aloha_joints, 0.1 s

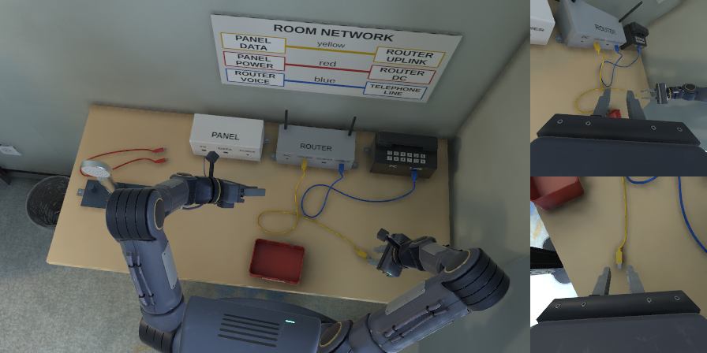R joints 33 29 -3 122 21 25 55, 352 -292 55, 15 39 -91, 93 -36 0, 29. L joints -17 32 -27 119 80 49 93, 454 61 195, 29 -78 -55, -36 -62 70, 29. Torso joints 549. Base. Camera -26 -39 1471, 38 6 -92, 13 -99 -1
[-0.303, 0.560, -0.470, 2.078, 1.400, 0.858, 1.632, 0.26, 0.575, 0.512, -0.046, 2.128, 0.370, 0.441, 0.964, 0.26, 0.549, 0.000, 0.000, 0.000]

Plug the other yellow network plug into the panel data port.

[-0.304, 0.560, -0.470, 2.078, 1.401, 0.858, 1.632, 0.26, 0.605, 0.582, 0.003, 2.142, 0.432, 0.333, 0.949, 0.26, 0.549, 0.000, 0.000, 0.000]
